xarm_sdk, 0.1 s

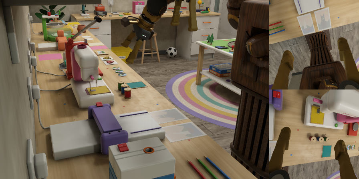R 580 -221 236, 40 -34 -85, -14 -94 31, 100. L 457 -27 363, 0 0 -100, 0 -100 0, 100. Camera 906 747 497, -32 -87 -38, -94 34 1
right.set_servo_cartesian([579.9, -221.4, 235.8, 159.9, -25.0, 0.1])
right.set_gripper_position(848)
left.set_servo_cartesian([456.8, -27.2, 362.8, -179.8, 0.1, 0.0])
left.set_gripper_position(850)

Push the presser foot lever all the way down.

finish()
